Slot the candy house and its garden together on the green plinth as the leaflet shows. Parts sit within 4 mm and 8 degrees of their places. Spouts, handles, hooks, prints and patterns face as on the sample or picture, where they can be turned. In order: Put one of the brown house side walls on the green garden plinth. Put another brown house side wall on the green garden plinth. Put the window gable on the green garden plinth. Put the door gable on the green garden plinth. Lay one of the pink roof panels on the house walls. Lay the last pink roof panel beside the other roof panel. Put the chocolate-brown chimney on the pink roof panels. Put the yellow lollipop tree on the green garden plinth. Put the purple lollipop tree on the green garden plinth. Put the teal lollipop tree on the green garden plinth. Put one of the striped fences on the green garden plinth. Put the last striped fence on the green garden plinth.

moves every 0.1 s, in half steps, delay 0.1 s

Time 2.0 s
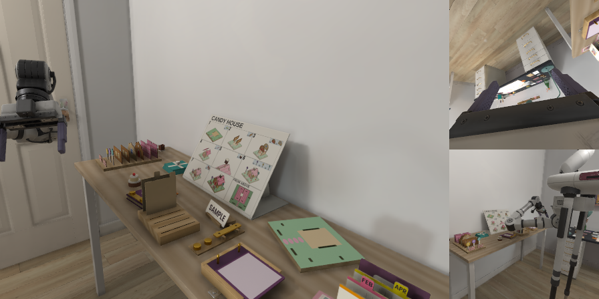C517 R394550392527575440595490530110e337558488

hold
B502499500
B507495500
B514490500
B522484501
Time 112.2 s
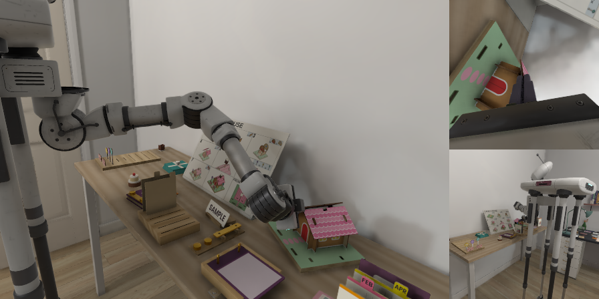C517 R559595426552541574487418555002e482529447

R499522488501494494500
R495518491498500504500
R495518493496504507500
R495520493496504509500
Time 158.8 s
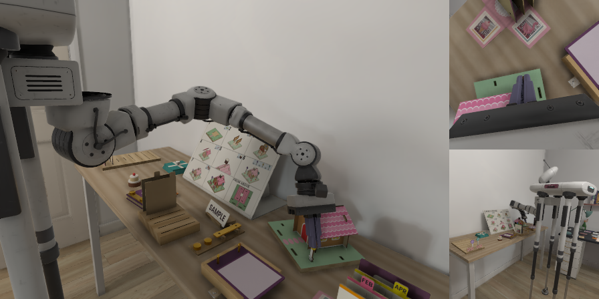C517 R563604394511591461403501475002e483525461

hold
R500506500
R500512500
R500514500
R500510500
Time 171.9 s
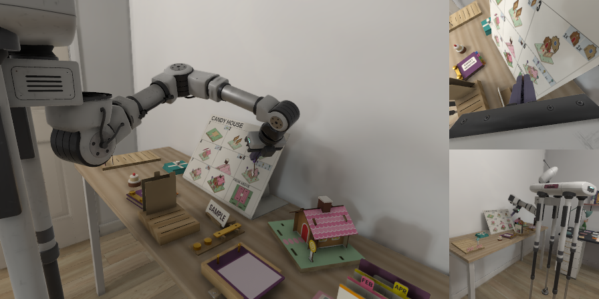C517 R531569458477572566595501532002e470508465

R573538429500506500500e580506437
R568550433500506500500e575516439
R559564442499506497500
R548574452499506497500e553534455
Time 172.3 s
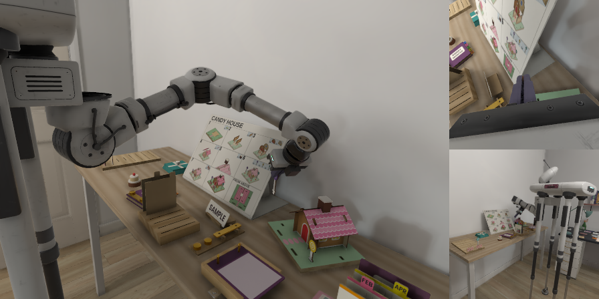C517 R546580443480572567596501528002e487513453

R531574468500506500500e539524461
R517566484e525522477
R505552494498502499500e514526494
R501538498
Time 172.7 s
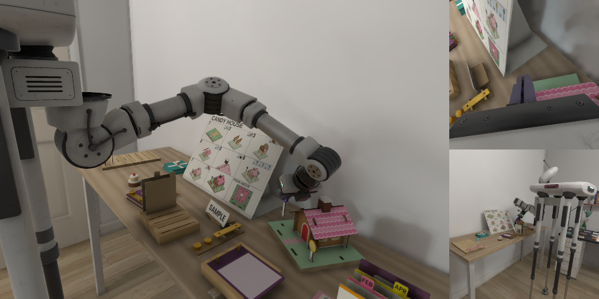C517 R551594439482572567597501525002e494519447

R500522500
R500510500
hold
hold
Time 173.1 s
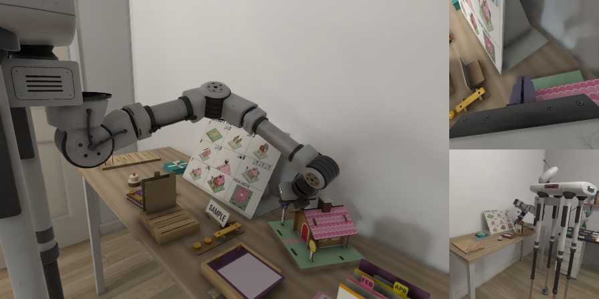C517 R551597439482572567597501525002e494520447

R500500500
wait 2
R499506497
R499510497501502498500
R499512497
R500512500
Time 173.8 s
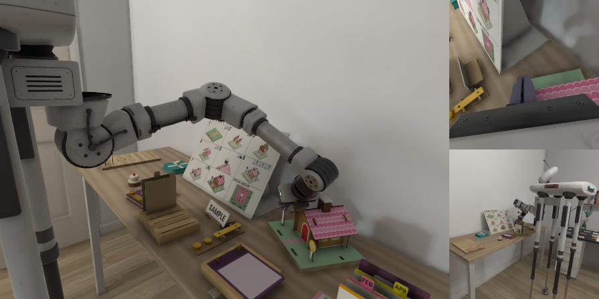C517 R551599439484572567597500524002e494521447

hold
hold
hold
R500506500
R500512500
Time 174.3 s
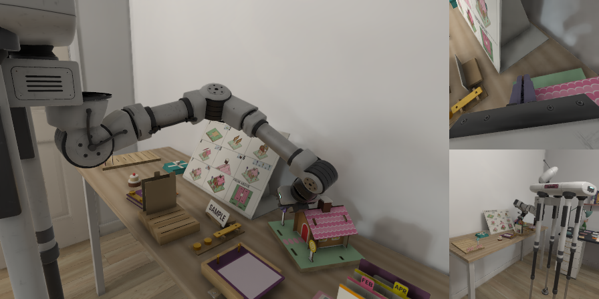C517 R551600439483572567597500524002e495522447

R500512500
R500510500
hold
hold
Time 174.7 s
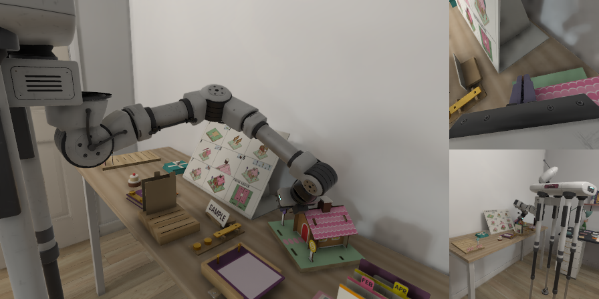C517 R551601439483572568597499524002e495523447

R500506500499500502515
R500504500
hold
hold
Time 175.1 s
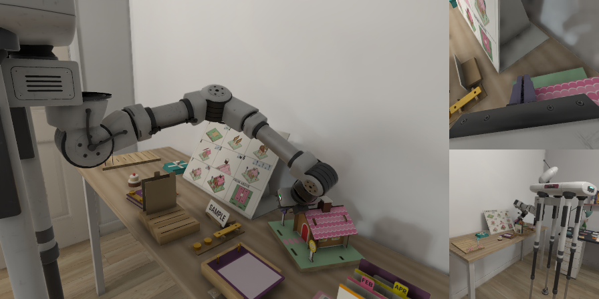C517 R551601439483572568597500524009e495523447

hold
hold
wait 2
R501474494
R497450492
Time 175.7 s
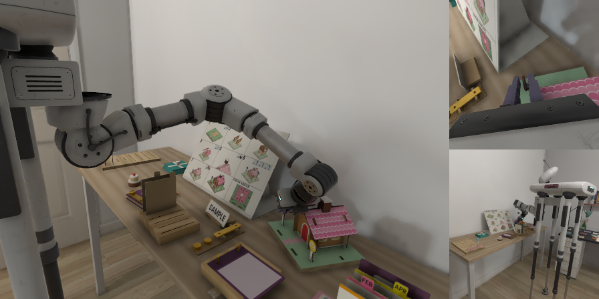C517 R551601439483572567597500524017e495522447

R471452508496494498500
R440468531493490496500
R422480546491490496500
R414488553493490496500
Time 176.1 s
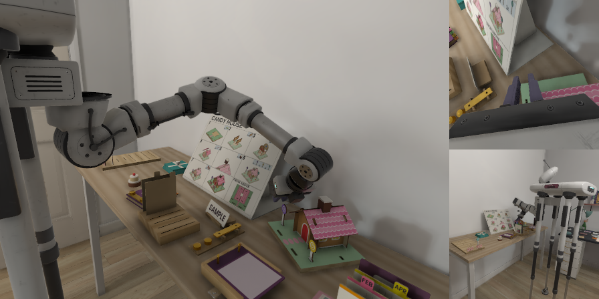C517 R543592442482574564596499528017e485514456

R411492554495490497500
R413492555494492499500
R412492557494492499500
R412494557495492497500e405480549
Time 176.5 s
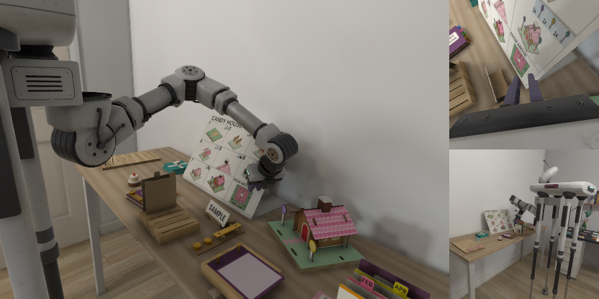C517 R523590453479578559594499534017e467507468

R412494557495492497500e397506556
R414494558495492497500e393510550
R414496558494494499500
R412496557494494499500e388504530
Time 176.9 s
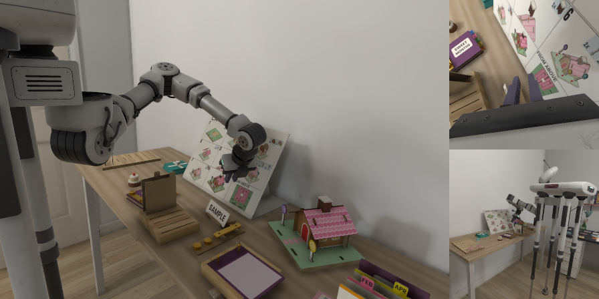C517 R504589466478581555592498539017e443507477

R412496557495494497500e379520528
R412496557496492498500e381512515
R412496557496492498500
R414496558496494498500e385496490
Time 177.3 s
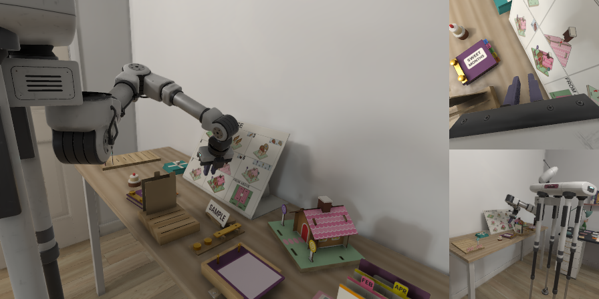C517 R485588478477583551590498544017e417509481

R414496558496494498500e379522492
R414498558496494498500e383528485
R411498559496494498500e390512471
R412498557496494498500e397500461
